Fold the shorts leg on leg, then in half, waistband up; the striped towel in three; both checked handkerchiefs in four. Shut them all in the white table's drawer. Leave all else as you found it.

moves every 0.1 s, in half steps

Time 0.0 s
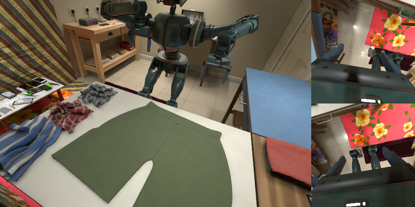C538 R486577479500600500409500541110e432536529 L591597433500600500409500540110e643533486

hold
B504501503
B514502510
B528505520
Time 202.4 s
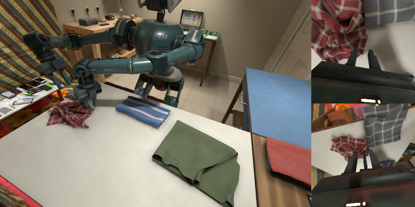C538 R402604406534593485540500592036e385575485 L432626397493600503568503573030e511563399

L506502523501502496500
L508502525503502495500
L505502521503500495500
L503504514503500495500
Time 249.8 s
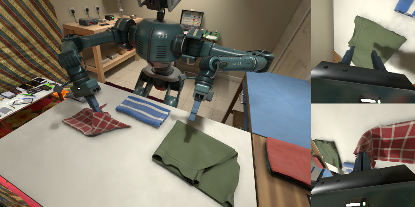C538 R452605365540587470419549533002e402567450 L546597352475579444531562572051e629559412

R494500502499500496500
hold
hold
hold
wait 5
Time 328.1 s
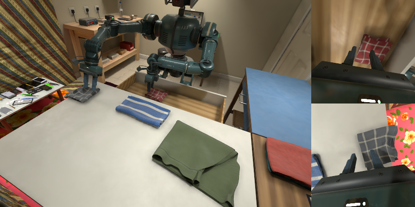C538 R423615421484595472409497542042e439557511 L507638465496600507538495592040e583586446

L526432466492500507500
R500500500 L527436461492500507504
R500504500 L526442457494500506500
R499510498 L527448455494500506503
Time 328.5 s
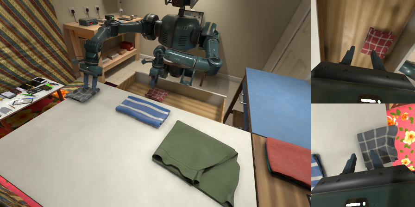C538 R423615422484595472409497542042e439558511 L512624457491600501538503592048e591579442

R497518499503500501500 L528456452494500506500
R496524499 L528462451494500506500
R496528499502500499500 L528466444
R497528499504500499500 L528468440497500503504
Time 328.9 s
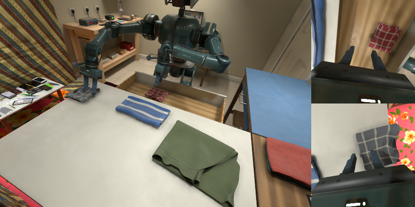C538 R422619421483595473409496542042e440560510 L517617448487599497538508592051e599575441

R497526499 L529472435497500503500
R499524498503500501500 L529472431497500503500
R498522501 L528474427497500503500
R500520500 L529480423497500503504
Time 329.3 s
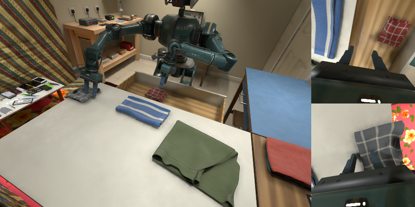C538 R422625421483595475409495542042e442563508 L524610432485599495538510592055e606572440

R500516500 L531484418497500503500
R500512500 L529488418497498503500e523484501
R500508500 L524492433497498503500
R500506500 L516496454
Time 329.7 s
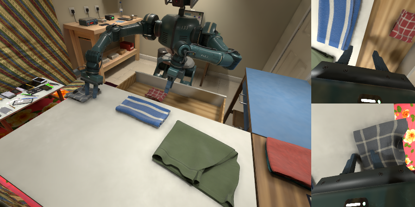C538 R422627421483595475409495542042e442564508 L529608417483598494537513592059e610569440

R500504500 L507500478
L502500493
hold
hold
R498504501502500499496
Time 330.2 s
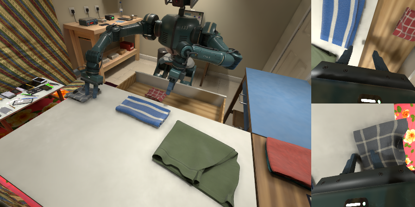C538 R422627421483595475409495542042e442564508 L531607413482598493537513592059e611569440

R496504501
R494504502504500499496
R495504504
R497504503504500499496
